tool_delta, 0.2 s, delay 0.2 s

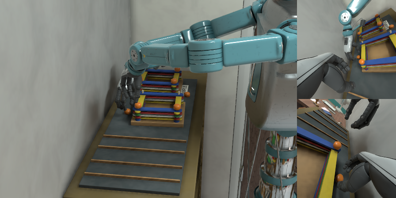R -90 781 1691, 0 100 0, -56 0 -83, 40, tips 15 19 124, 24 74 125, 6 74 125. L -63 675 1529, 1 100 0, 54 0 -84, 36, tips 15 -21 124, 24 -72 126, 6 -72 125. Base. Camera 834, 0 41 91, 100 1 0

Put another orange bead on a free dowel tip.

R498499514500500500494t500504500i500496500m500496500 L500500500500500500501t500500500i500500500m500500500 B500500500
